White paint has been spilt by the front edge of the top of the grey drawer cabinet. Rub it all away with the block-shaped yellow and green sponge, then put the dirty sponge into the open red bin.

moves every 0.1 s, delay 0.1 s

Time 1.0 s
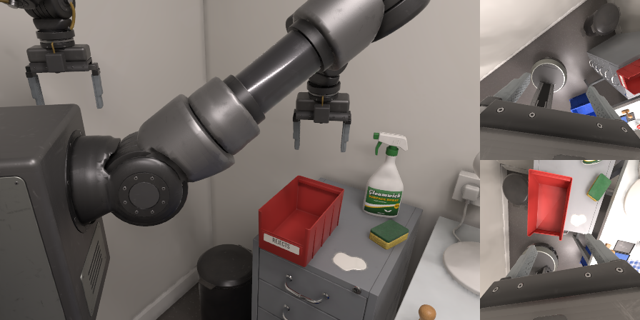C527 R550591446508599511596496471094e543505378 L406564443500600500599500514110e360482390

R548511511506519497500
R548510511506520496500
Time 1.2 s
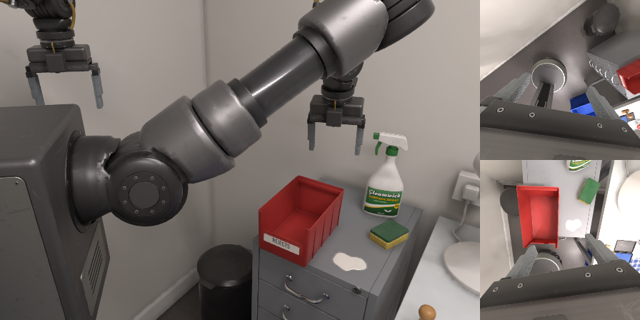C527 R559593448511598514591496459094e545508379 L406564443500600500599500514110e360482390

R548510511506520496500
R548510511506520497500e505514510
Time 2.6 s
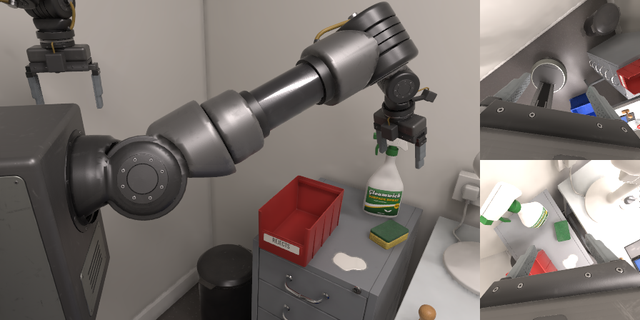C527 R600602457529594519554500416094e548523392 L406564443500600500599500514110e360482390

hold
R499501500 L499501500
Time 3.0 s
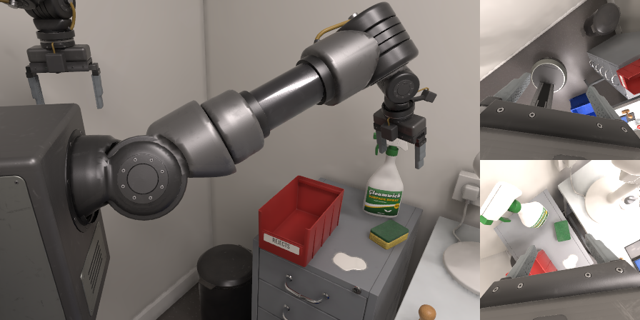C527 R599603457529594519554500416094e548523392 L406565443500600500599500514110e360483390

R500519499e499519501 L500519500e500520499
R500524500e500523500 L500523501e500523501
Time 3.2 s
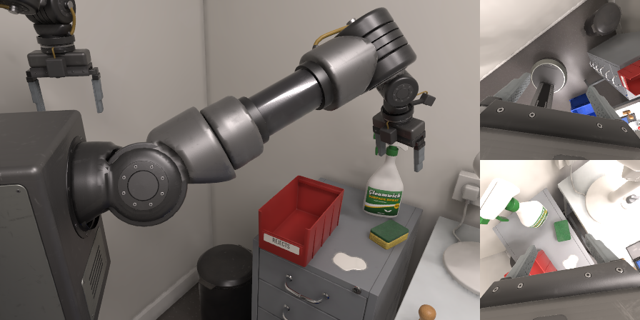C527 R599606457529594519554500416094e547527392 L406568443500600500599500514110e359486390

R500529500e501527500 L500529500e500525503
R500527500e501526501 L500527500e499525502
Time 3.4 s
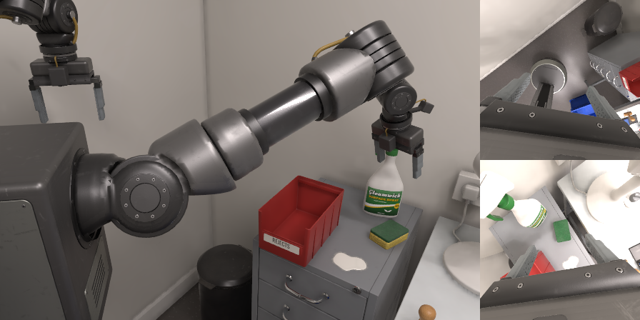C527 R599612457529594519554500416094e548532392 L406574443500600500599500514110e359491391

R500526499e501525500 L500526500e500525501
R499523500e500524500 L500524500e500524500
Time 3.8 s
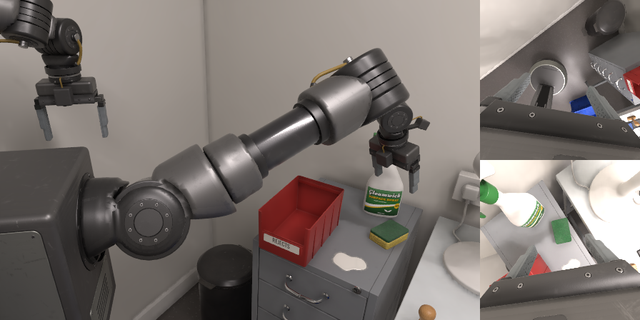C527 R599622457529594519554500416094e548541392 L406584443500600500599500514110e359501391

R500523499e500523500 L499523500e500523500
R500522500e500523500 L500523500e500523500
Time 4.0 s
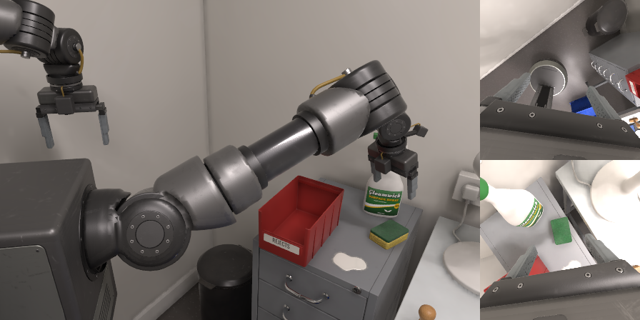C527 R599626457529594518554500416094e548546392 L406588443500600500599500514110e359505391

R500521500e500523500 L500522500e500523499
R500522500e500523501 L500522499e500523500
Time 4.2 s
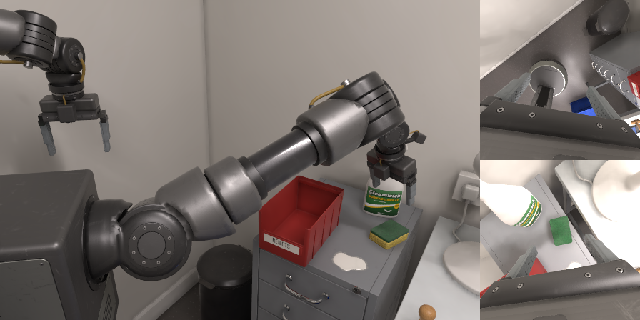C527 R600631457529594519554500416094e548550392 L406592443500600500599500514110e359510391

R500522500e500523500 L500522500e500523500
R499523499e500523500 L499523500e500523500
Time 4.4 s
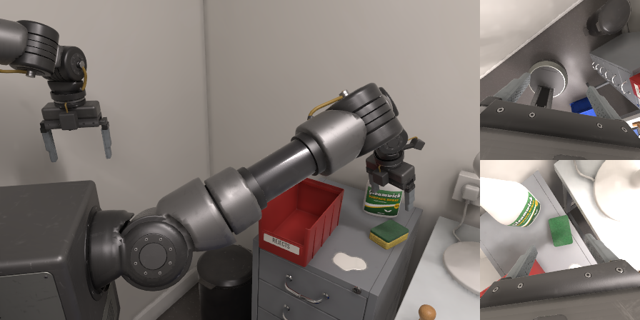C527 R600635457529594519554500416094e548555392 L406597443500600500599500514110e359514391

R499523500e500523500 L499523500e500523500
R500523500e500523501 L499523499e500523499
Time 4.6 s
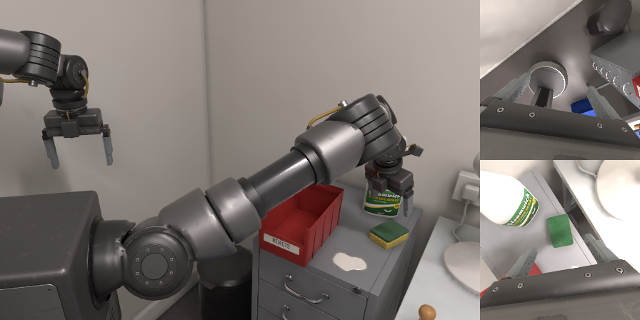C527 R599640457529594518554500416094e548559392 L406601443500600500599500514110e359519391

R500521500e499522501 L500521500e500523499
R500518499e499521500 L500518500e501522498
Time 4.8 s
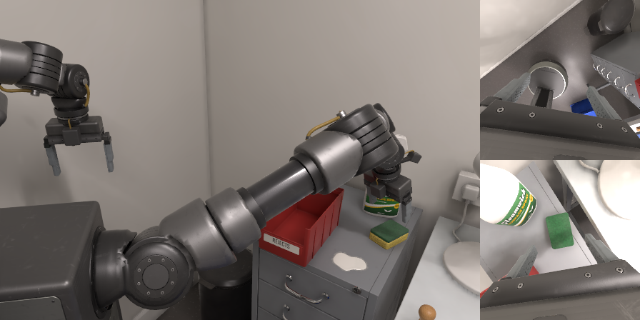C527 R600644457529594518554500416094e548564392 L406606443500600500599500514110e359523391

R499512500e499516500 L500513500e501518497
R500506500
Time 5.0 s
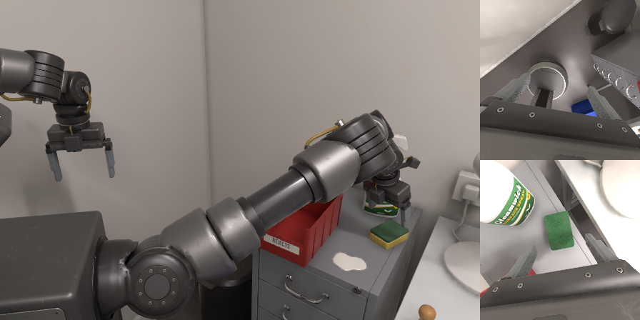C527 R599647457529594518554500416094e547567392 L406608443500600500599500514110e360527390

hold
hold
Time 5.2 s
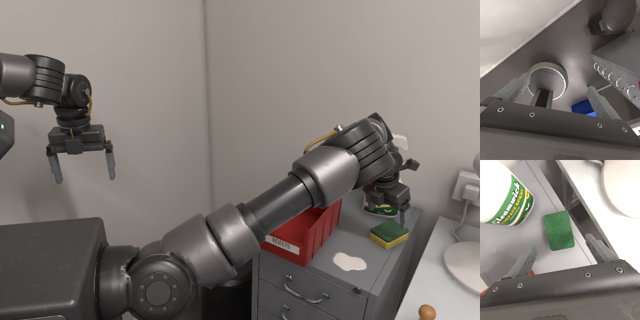C527 R600647457529594519554500416094e547568392 L406609443500600500599500514110e360527390

hold
hold
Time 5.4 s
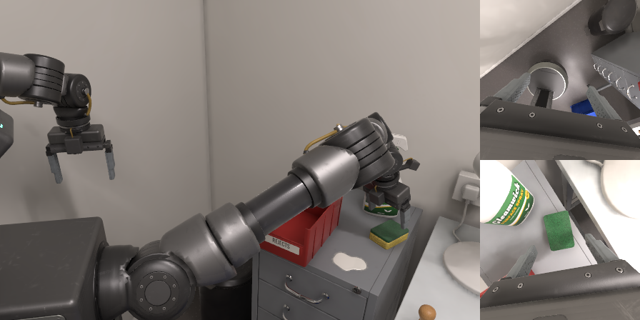C527 R600647457529594519554500416094e547568392 L406609443500600500599500514110e360527390

L500501500
R501504500
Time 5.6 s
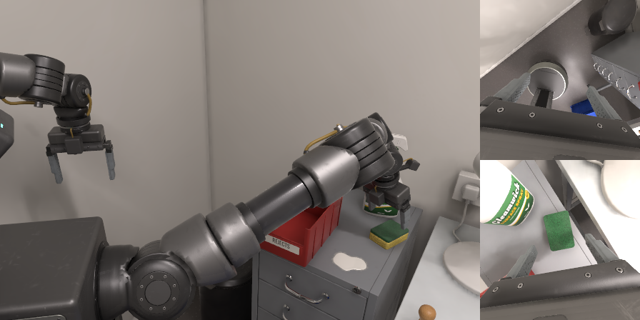C527 R600647457529594519554500416094e547568392 L406609443500600500599500514110e360527390

R503514502
R507525505
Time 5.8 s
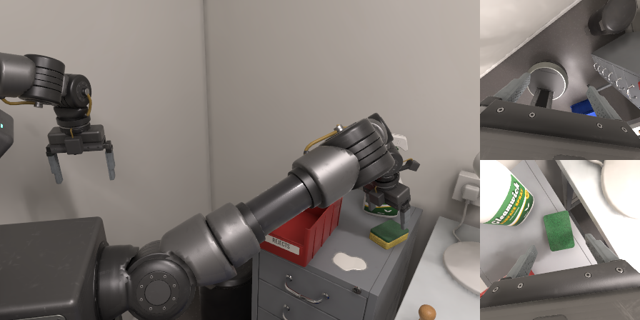C527 R600649457529594519554500416094e548569393 L406609443500600500599500514110e360527390

R510535508500501500500
R511536509
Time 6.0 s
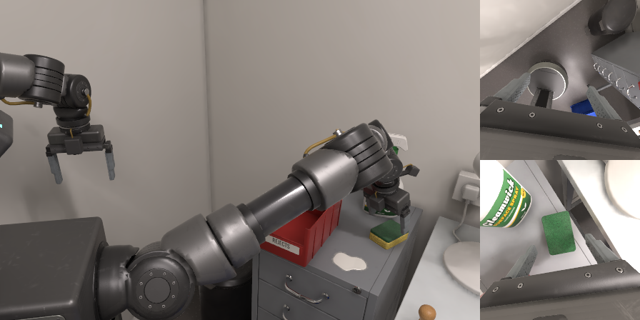C527 R602655459529594518553500416094e548573395 L406609443500600500599500514110e360527390

R510533507
R507522505
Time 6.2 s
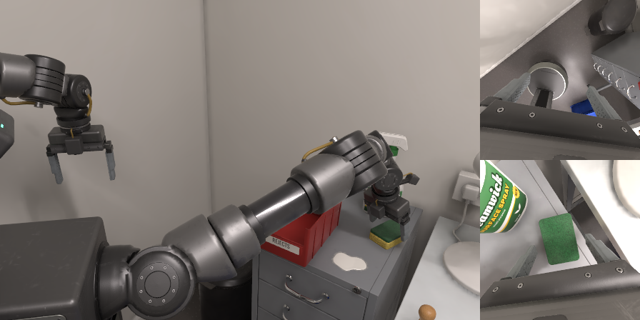C527 R604662460529594518553500415094e548578399 L406609443500600500599500514110e360527390

R503511502
hold
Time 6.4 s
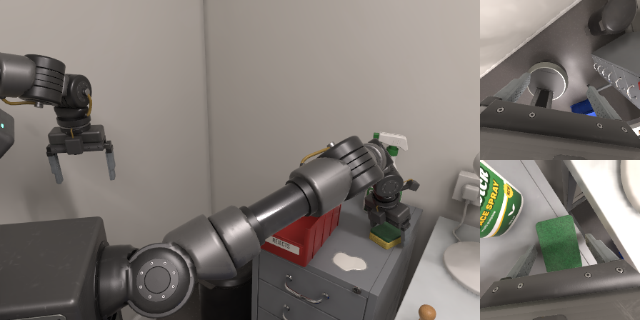C527 R605665461529594518553500415094e547580400 L406609443500600500599500514110e360527390

hold
R499499500500500500460
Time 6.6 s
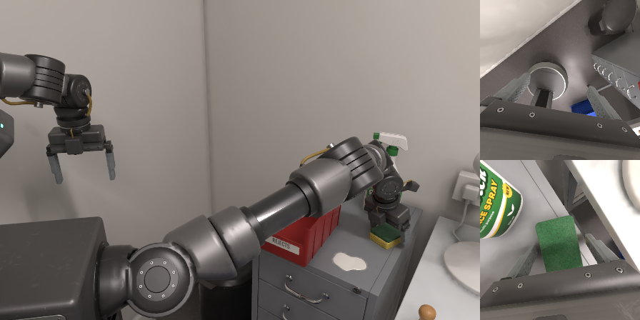C527 R605665461529594518553500415094e548580400 L406609443500600500599500514110e360527390

R500500500500500500460
R500500500500500500460
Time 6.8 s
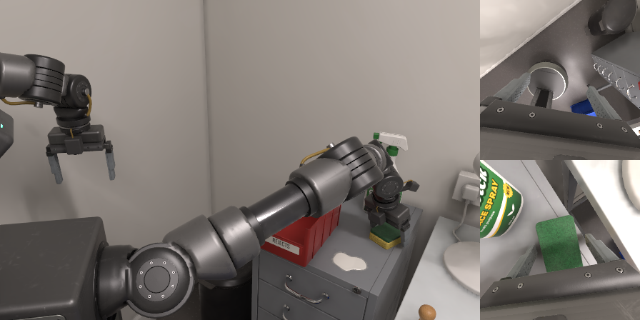C527 R605665461529594518553500415087e548580400 L406609443500600500599500514110e360527390

R500500500500500500460
R500499500500500500473
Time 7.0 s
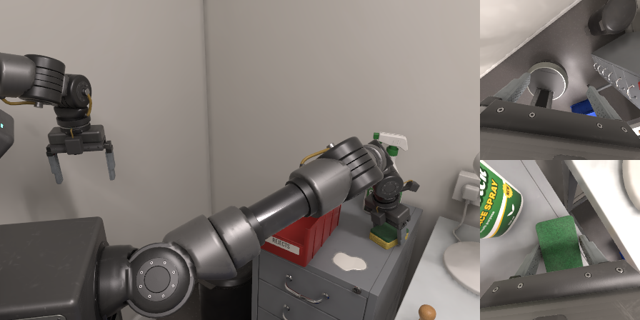C527 R605665461529594518553500415058e548580400 L406609443500600500599500514110e360527390

hold
hold
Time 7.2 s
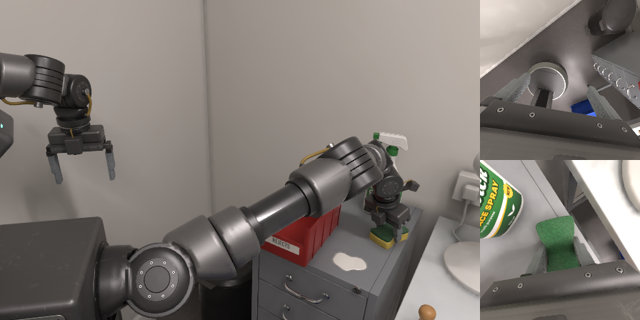C527 R605665461529594518553500415047e547580400 L406609443500600500599500514110e360527390

hold
hold
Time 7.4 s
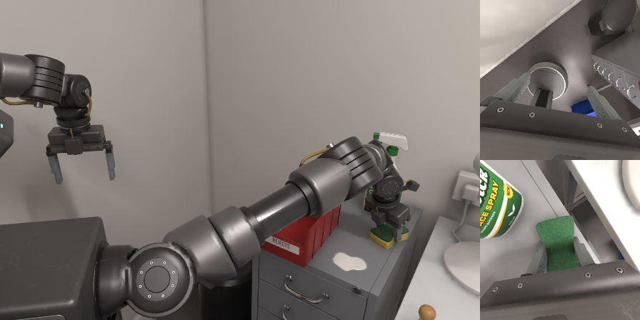C527 R605665461529594518553500415047e547580400 L406609443500600500599500514110e360527390

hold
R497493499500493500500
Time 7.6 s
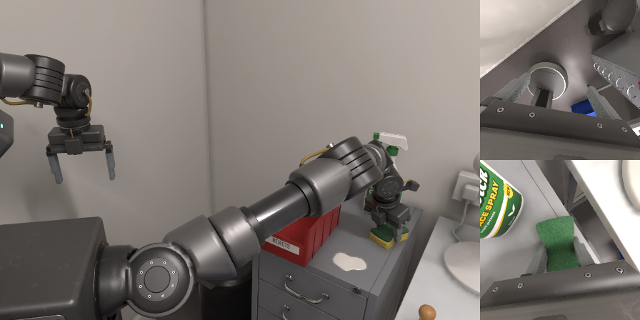C527 R605665461529594518553500415047e547580400 L406609443500600500599500514110e360527390

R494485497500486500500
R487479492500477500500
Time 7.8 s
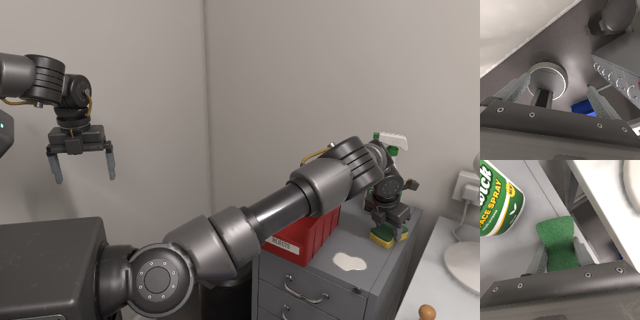C527 R604663461527594520560500420047e548578398 L406609443500600500599500514110e360527390

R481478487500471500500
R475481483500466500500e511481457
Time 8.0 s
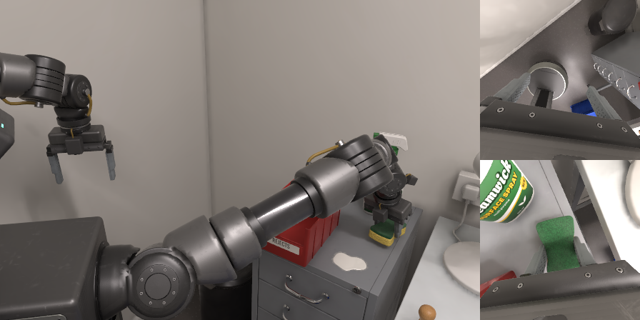C527 R601658459523594525573500432053e551575390 L406609443500600500599500514110e360527390

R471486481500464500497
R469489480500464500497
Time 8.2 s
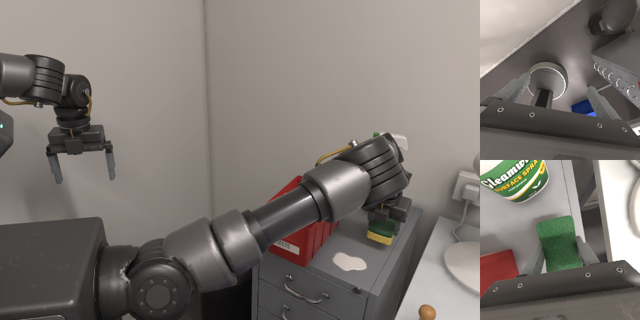C527 R595655455517594530588500452059e552571382 L406609443500600500599500514110e360527390

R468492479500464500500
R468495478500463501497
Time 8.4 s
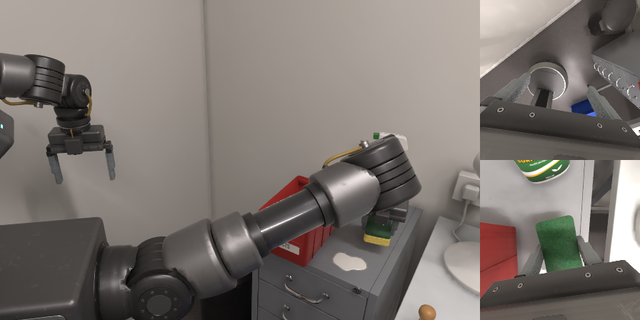C527 R589654451510594534596500474062e553569375 L406609443500600500599500514110e360527390

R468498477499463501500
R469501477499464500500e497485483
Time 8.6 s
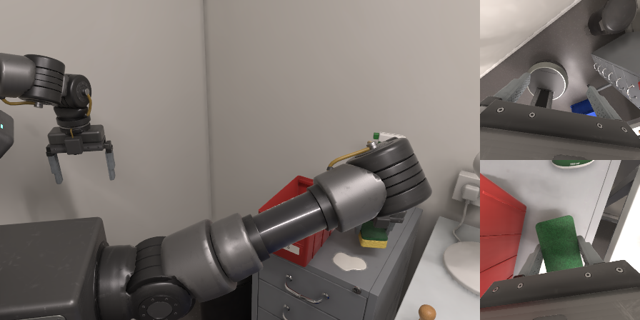C527 R583653447500594535600500498064e554566369 L406609443500600500599500514110e360528390

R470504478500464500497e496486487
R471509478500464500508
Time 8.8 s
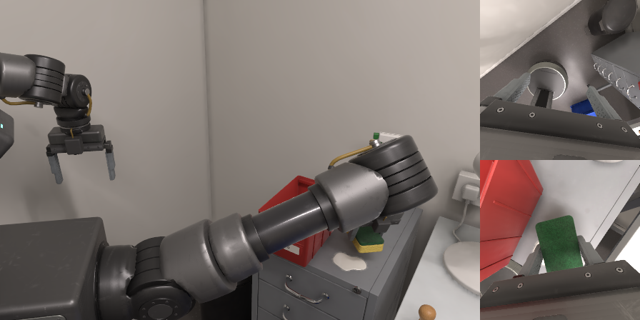C527 R577654442493594533598500522061e553563366 L406609443500600500599500514110e360527390

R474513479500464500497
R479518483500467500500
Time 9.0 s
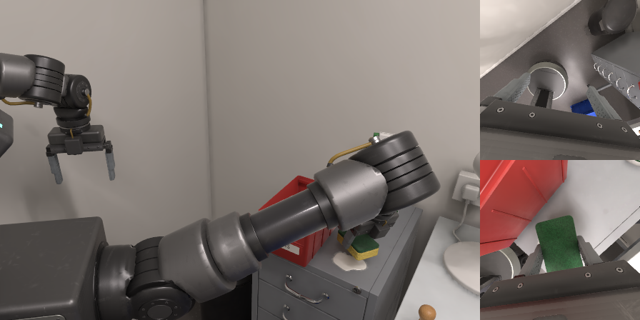C527 R572656438485594531589499545061e552562365 L406609443500600500599500514110e360527390

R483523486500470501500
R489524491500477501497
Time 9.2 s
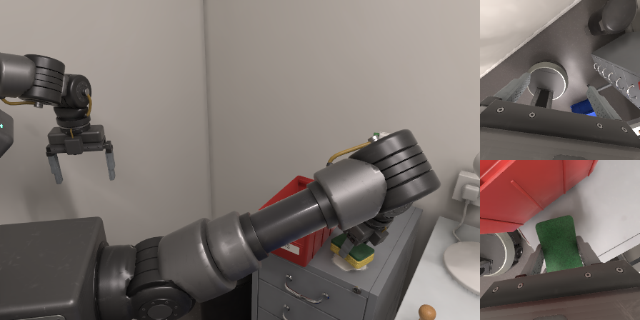C527 R568660436479594527578500562059e553563367 L406609443500600500599500514110e360527390

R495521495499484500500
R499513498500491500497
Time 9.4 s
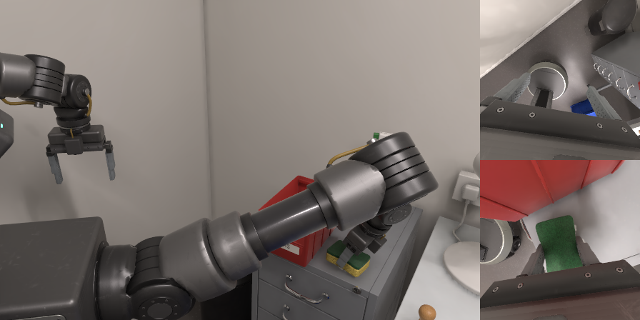C527 R567665434475594524570500571057e553565369 L406609443500600500599500514110e360527390

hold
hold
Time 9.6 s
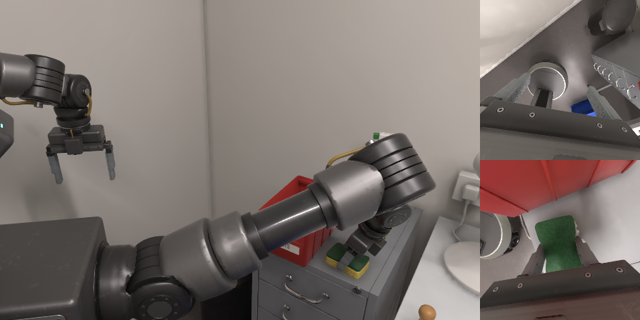C527 R567666434474594524567500574055e553566370 L406609443500600500599500514110e360527390

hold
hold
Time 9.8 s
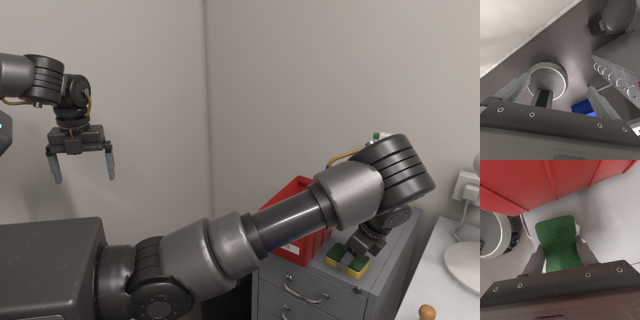C527 R567666434474594524567500574055e553566370 L406609443500600500599500514110e360527390

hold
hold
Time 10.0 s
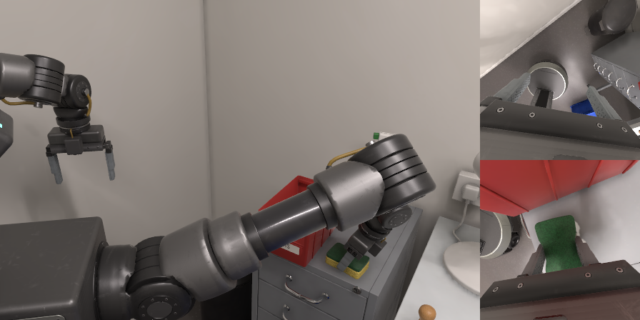C527 R567666434474594524567500574055e553566370 L406609443500600500599500514110e360527390

hold
hold
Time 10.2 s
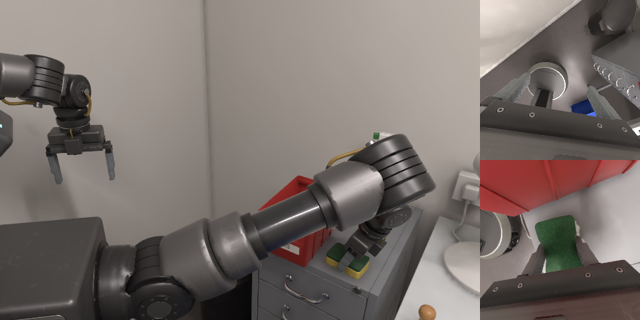C527 R567666434474594524567500574055e553566370 L406609443500600500599500514110e360527390

hold
hold
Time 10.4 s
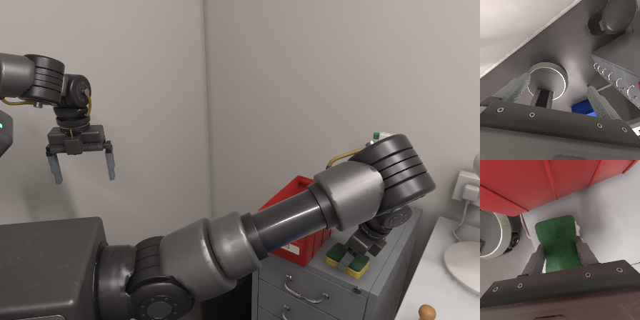C527 R567666434474594524567500574055e553566370 L406609443500600500599500514110e360527390

hold
hold
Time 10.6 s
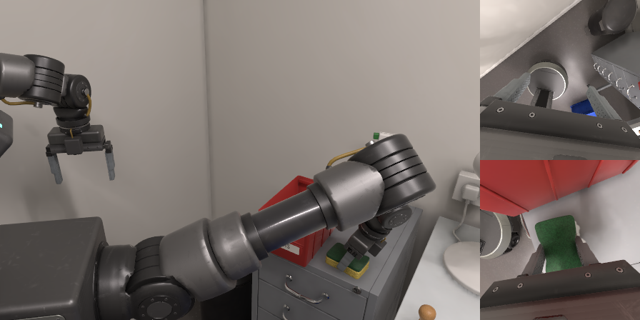C527 R567666434474594524567500574055e553566370 L406609443500600500599500514110e360527390

hold
hold
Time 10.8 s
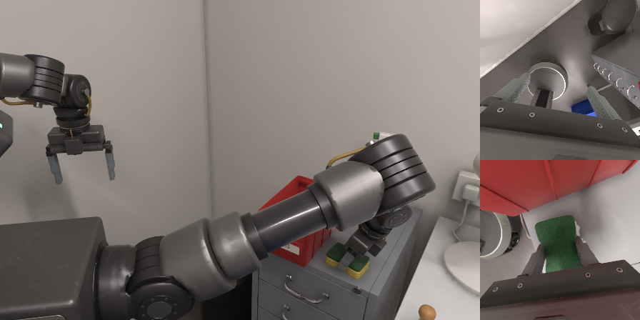C527 R567666434474594524567500574055e553566370 L406609443500600500599500514110e360527390

hold
hold
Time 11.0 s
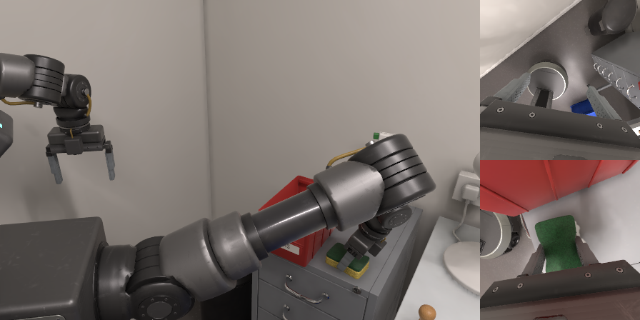C527 R567666434474594524567500574055e553566370 L406609443500600500599500514110e360527390

hold
hold
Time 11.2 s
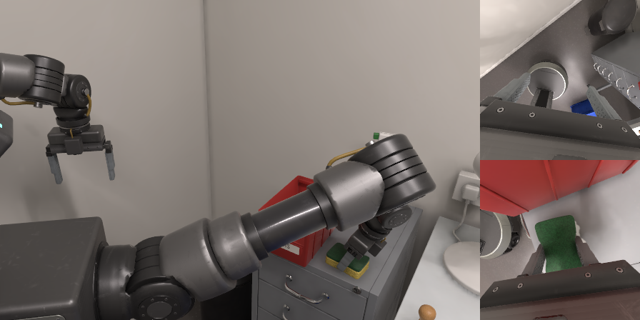C527 R567666434474594524567500574055e553566370 L406609443500600500599500514110e360527390

hold
hold
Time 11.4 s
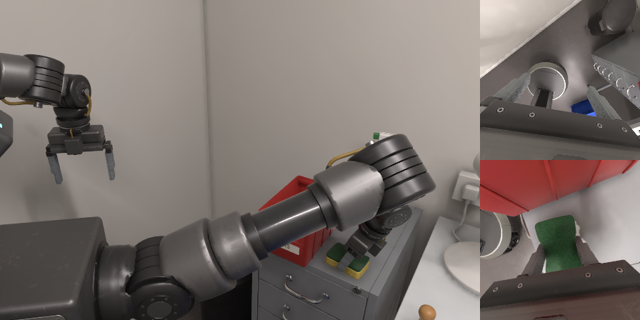C527 R567666434474594524567500574055e553566370 L406609443500600500599500514110e360527390

hold
hold
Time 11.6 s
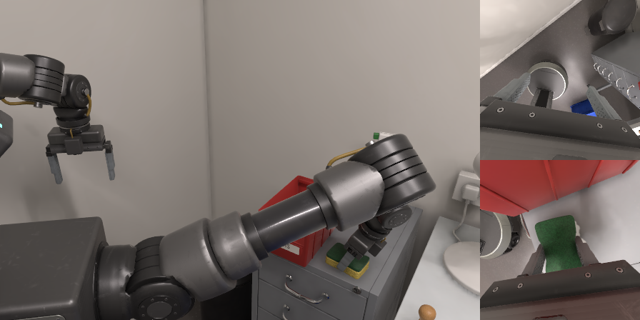C527 R567666434474594524567500574055e553566370 L406609443500600500599500514110e360527390

R501494501
R503487503
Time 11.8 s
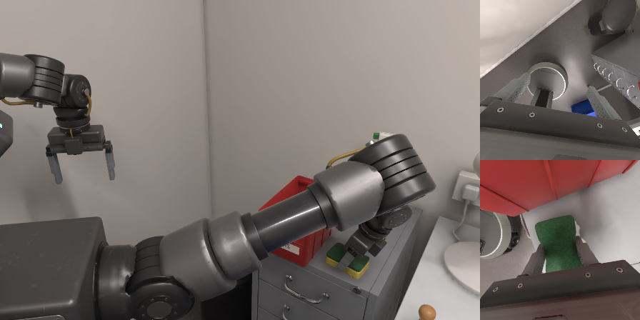C527 R567665434474594524567500574055e553565370 L406609443500600500599500514110e360527390

R508487508499501500497
R511494513499500500496
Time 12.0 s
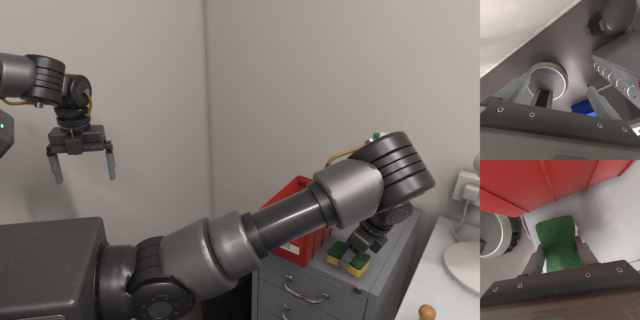C527 R569662435474594523568500574054e553564370 L406609443500600500599500514110e360527390

R510506512500500500508
R505515507500500499497
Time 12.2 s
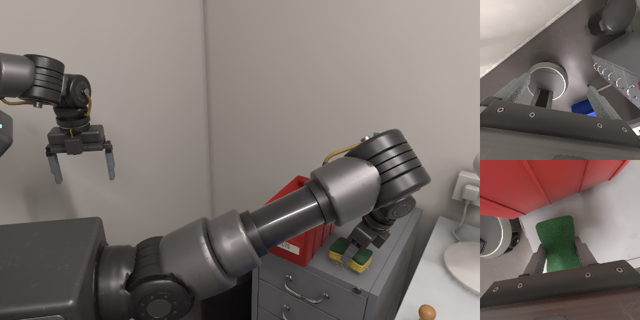C527 R571663438474594523567501574052e553566374 L406609443500600500599500514110e360527390

R499513502
R495505500
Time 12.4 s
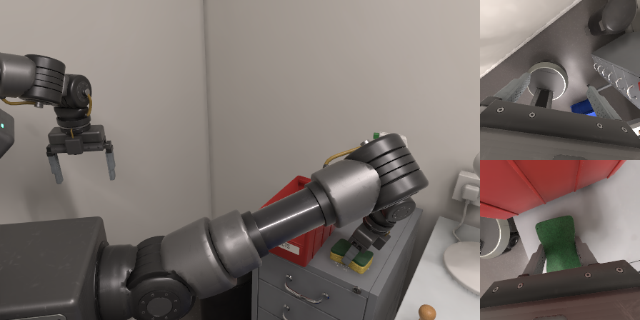C527 R571666439475594523568500574052e553568374 L406609443500600500599500514110e360527390

R493502496501500500508
R493503493500500501497
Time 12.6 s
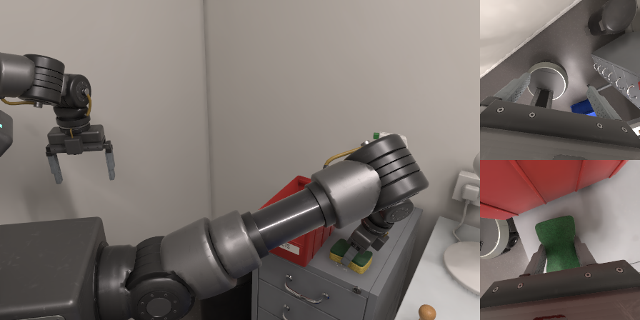C527 R570666438475594523568500574050e553568374 L406609443500600500599500514110e360527390

R497503490
R502502490
